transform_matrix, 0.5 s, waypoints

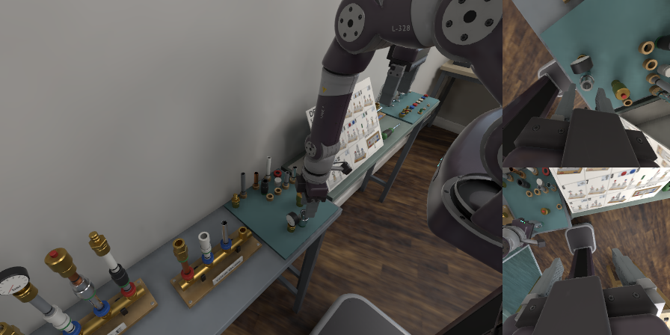R 327 -126 383, 0 0 -100, 0 -100 0, 94. L 372 112 90, 0 0 -100, 77 -64 0, 40. Base. Camera 124 585 677, 54 -53 -65, -69 -72 1
right matrix: 1.000 0.000 -0.002 0.327 0.000 -1.000 0.000 -0.126 -0.002 0.000 -1.000 0.383; gripper: 0.094
left matrix: 0.643 0.765 0.001 0.372 0.765 -0.643 0.000 0.112 0.001 0.001 -1.000 0.090; gripper: 0.040
base: 0.000 0.000 0.000

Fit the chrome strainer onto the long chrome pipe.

right matrix: 1.000 0.000 -0.001 0.327 0.000 -1.000 -0.001 -0.126 -0.001 0.001 -1.000 0.383
left matrix: 0.644 0.765 0.003 0.372 0.765 -0.644 0.000 0.113 0.002 0.002 -1.000 0.062
